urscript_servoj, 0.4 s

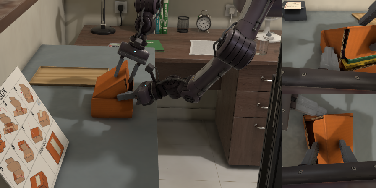R joints 84 11 -117 83 -43 -19 67, 532 42 136, 37 21 -91, 93 0 38, 46. L joints 33 40 -97 85 45 -21 58, 536 119 87, 90 -27 -33, -29 -96 1, 0. Torso joints 870. Base. Camera 451 1629 739, 1 -92 -39, -100 -2 2
servoj([1.4709, 0.1863, -2.0394, 1.4511, -0.7439, -0.3354, 1.1685]) # right
rq_move(147) # right
servoj([0.5700, 0.6987, -1.6868, 1.4812, 0.7808, -0.3623, 1.0138]) # left
rq_move(255) # left
set_torso([0.870])
set_base([0.000, 0.000, 0.0000])

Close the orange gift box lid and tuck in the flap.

servoj([1.4326, 0.1820, -2.0552, 1.4336, -0.7138, -0.3485, 1.1509]) # right
rq_move(120) # right
servoj([0.5704, 0.6956, -1.6901, 1.4702, 0.7353, -0.3790, 1.0260]) # left
rq_move(251) # left
set_torso([0.869])
set_base([0.000, 0.000, -0.0001])
